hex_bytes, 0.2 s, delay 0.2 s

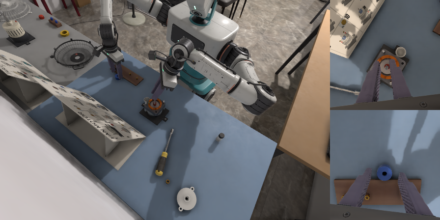R -221 724 674, 0 100 0, -71 0 70, 56. L 0 602 446, -34 94 -2, -7 0 100, 20. Base. Camera 1715, 7 85 52, 100 -8 0

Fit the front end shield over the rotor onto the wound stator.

8008008008008008008F777A60E7E68277CE77F88D800800800
